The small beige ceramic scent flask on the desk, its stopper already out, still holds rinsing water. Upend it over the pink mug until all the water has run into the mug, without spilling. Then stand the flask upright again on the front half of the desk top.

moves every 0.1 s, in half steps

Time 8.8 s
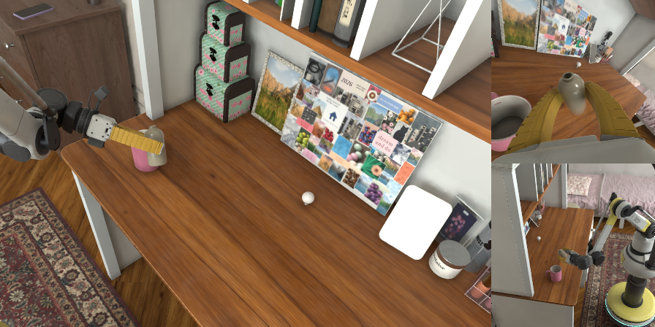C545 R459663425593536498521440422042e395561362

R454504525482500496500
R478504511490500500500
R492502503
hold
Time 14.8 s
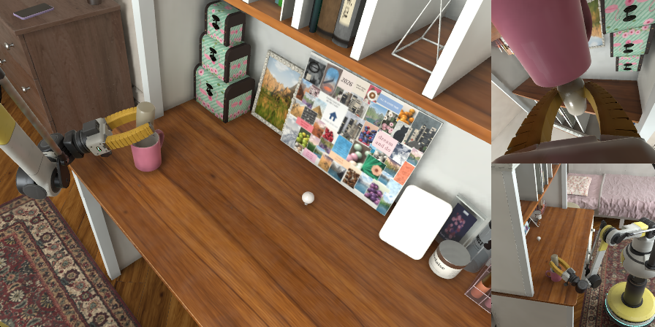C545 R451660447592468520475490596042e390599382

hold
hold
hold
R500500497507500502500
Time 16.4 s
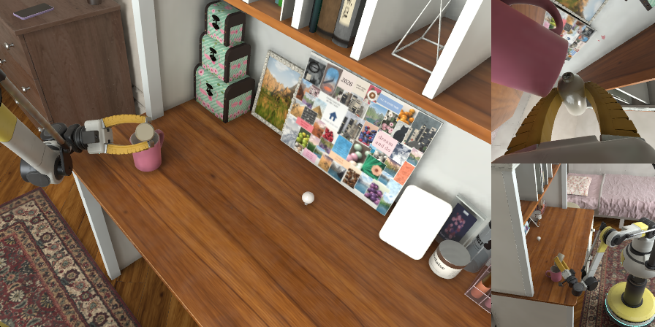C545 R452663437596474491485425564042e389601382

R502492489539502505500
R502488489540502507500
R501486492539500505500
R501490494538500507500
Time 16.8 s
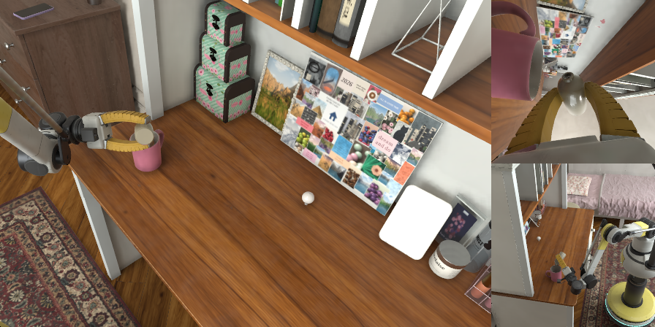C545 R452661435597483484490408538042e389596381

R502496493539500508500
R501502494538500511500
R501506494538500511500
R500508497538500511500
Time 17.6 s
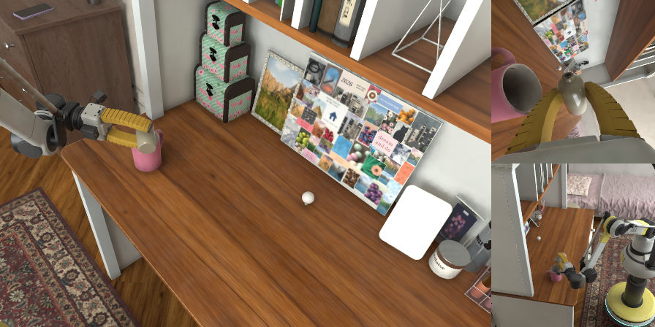C545 R454662433598508480504402483042e389584377

R519498488537506509500
R526500485537508509500
R528502481537508509500
R530506480539510508500
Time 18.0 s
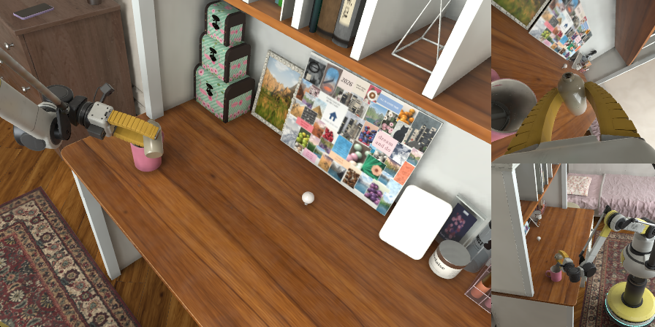C545 R458663430596519478509409460042e392578373

R531508479538512507500
R535510476538514507500
R533512475536516505500
R532514473536516505500
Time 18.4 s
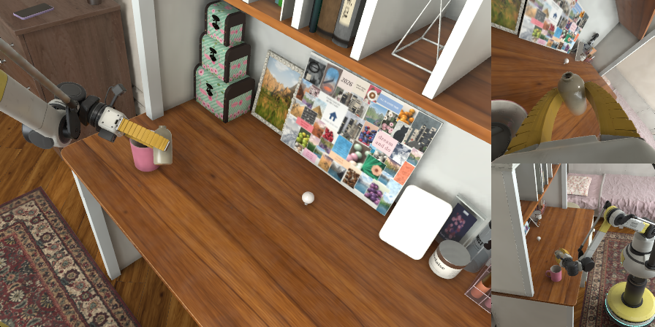C545 R465665426593529476507423436042e397573370

R531516474537516502500
R532520473537516502500
R529522473537514502500
R528526471537514499500
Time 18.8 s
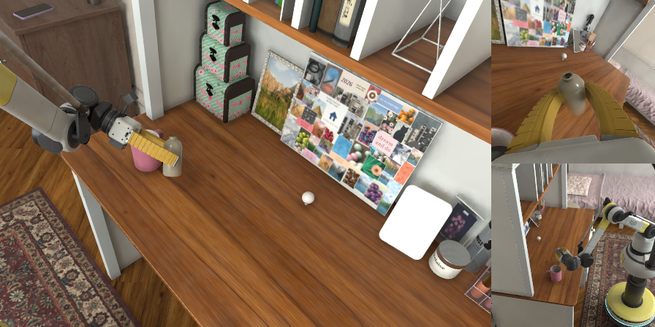C545 R472669420589537474500443418042e402571368

R525528471539514498500
R524532472537514499500
R521534474539512498500
R516536475538510497500
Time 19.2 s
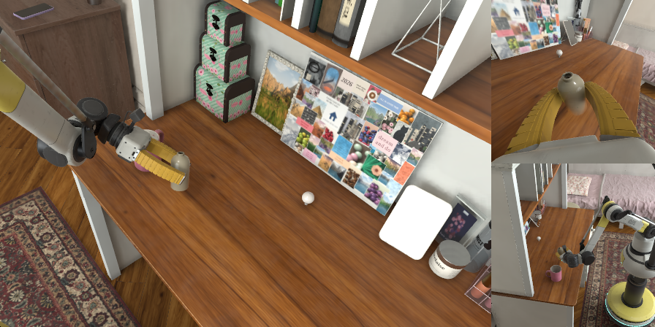C545 R477676414587543478490471405042e406570367

R513540478538510497500
R510542480536508495500
R505540484532504496500
R502536489523502497500
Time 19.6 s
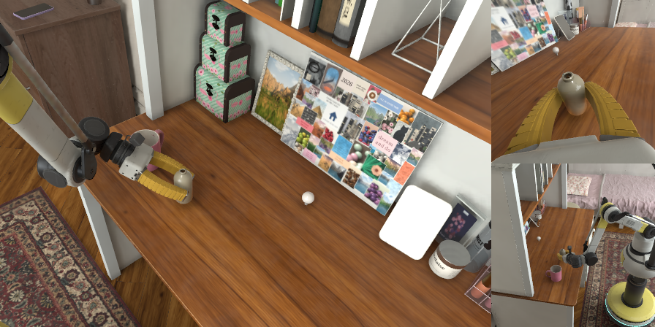C545 R479685410588545485486495401042e408573368

R500530493514502499500
R499526498
R499522498503500500500
R500512500
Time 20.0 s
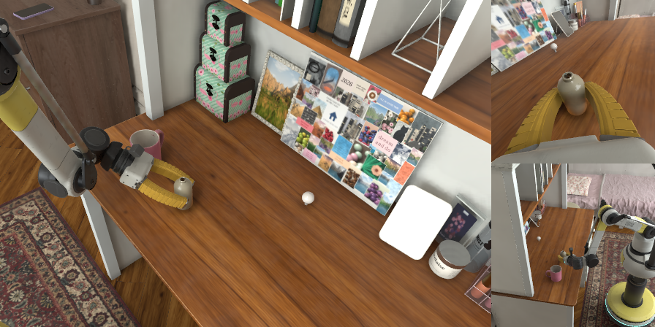C545 R479690409588545487485500401042e409577370

R500504500
hold
hold
R500500500500500500540
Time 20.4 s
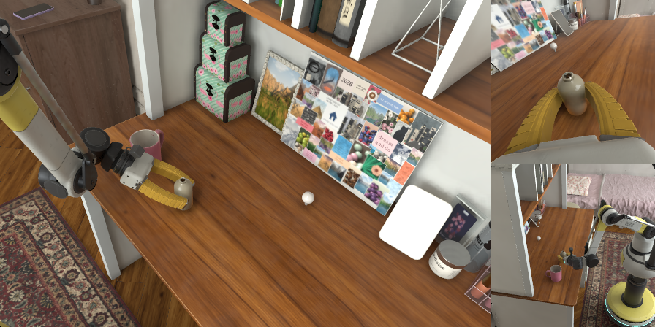C545 R479690409588545487485500401042e409578371

R500500500500500500540
R500500500500500500540
R500500500500500500540
R500500500500500500530
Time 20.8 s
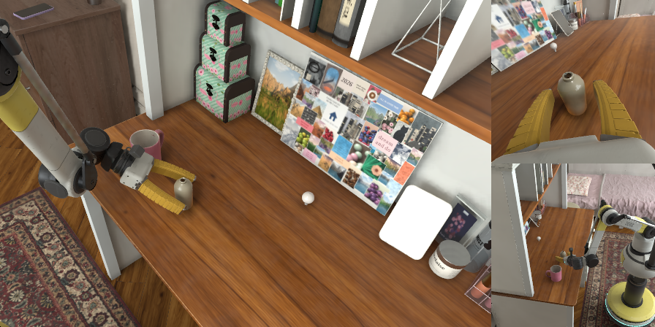C545 R479690409588545487485500401085e409578371

hold
R491494502500500500526
R475486504
R455468507
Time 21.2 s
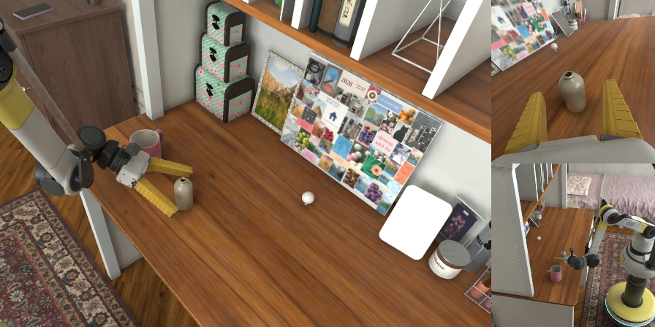C545 R476688410588545487485500401111e408577370

R440446510
R431428512
R434416510
R446410508
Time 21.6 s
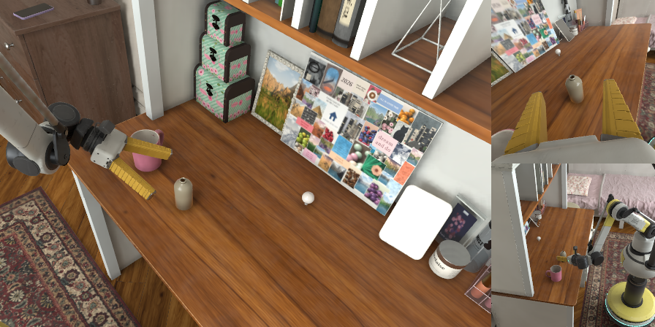C545 R462673412588546487485500401111e399565364

R459410506
R471422505
R482442503
R491466502
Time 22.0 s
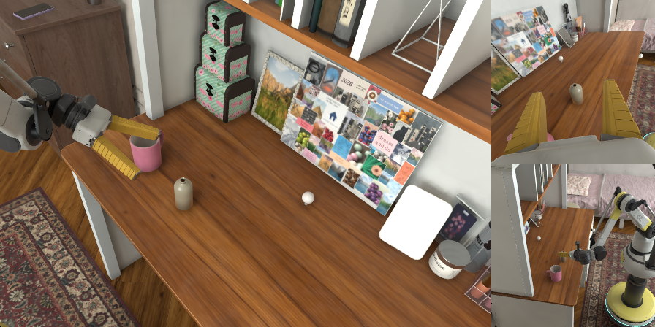C545 R457659413588546487485500401111e394554355

R498484501
hold
hold
hold
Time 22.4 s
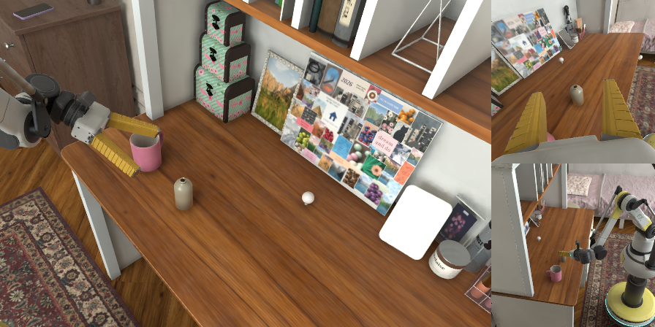C545 R457658413588546487485500401111e394553354

hold
hold
hold
hold
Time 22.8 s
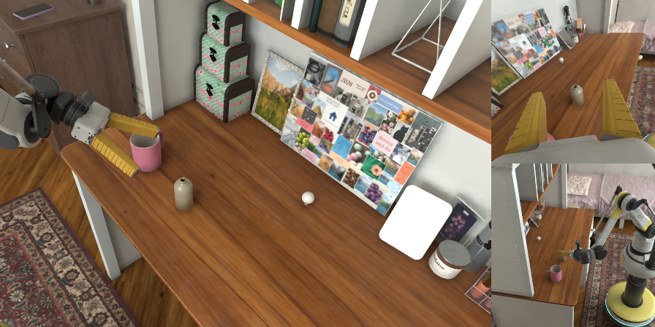C545 R457658413588545487485500401111e394553354

hold
hold
hold
hold
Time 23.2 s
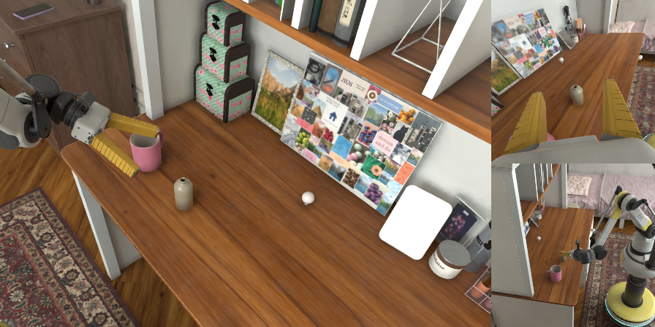C545 R457658413588545487485500401111e394553354

hold
hold
hold
hold
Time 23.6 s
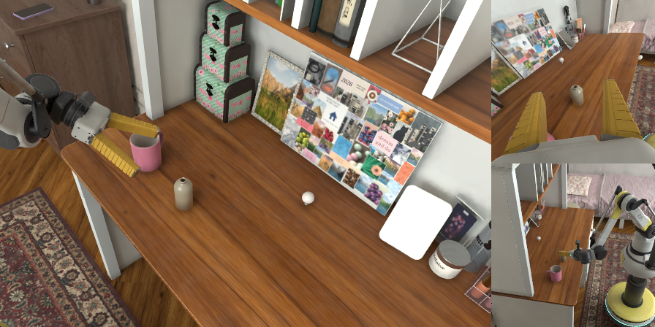C545 R457658413588545487485500401111e394553354

done
